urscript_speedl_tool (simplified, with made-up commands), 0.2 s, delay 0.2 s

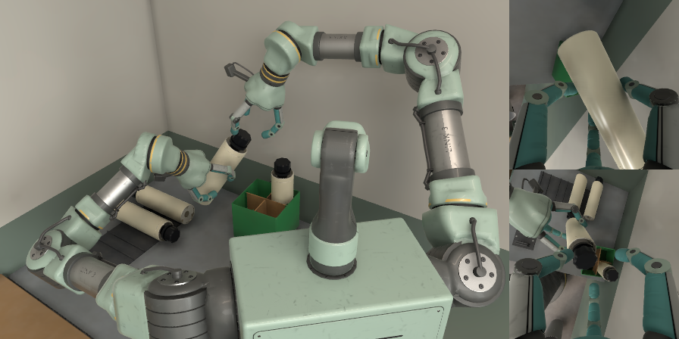R -29 544 1032, -36 89 28, 73 8 68, 70, tips 0 -43 146, 38 22 146, -37 22 146. L -112 689 1017, 49 68 55, -48 -32 82, 63, tips 0 50 147, 30 -18 145, -28 -18 145. Base. Camera 1676, -2 54 84, 100 3 0

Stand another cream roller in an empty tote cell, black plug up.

right: speedl(in_tool([-0.009, -0.044, 0.103, -0.05, 0.03, 0.01]), a=5)
right: rq_move(129)
right: set_thumb([0.000, 0.000, 0.000])
right: set_index([0.000, 0.000, 0.000])
right: set_middle([0.000, 0.000, 0.000])
left: speedl(in_tool([0.000, 0.000, 0.000, 0.00, 0.00, 0.00]), a=5)
left: rq_move(170)
left: set_thumb([0.000, 0.000, 0.000])
left: set_index([0.000, 0.000, 0.000])
left: set_middle([0.000, 0.000, 0.000])
set_base([0.000, 0.000, 0.00])
